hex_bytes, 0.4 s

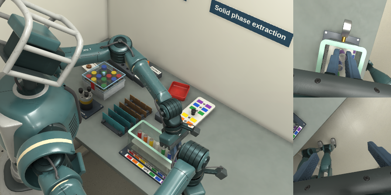R 155 912 552, 0 100 0, 32 0 -95, 110. L 169 1060 833, 19 96 -18, -66 -1 -75, 14. Base. Camera 1188, 4 68 73, 100 -6 0

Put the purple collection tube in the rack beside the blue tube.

8008008008008008000007E7801886800800800E78800800800
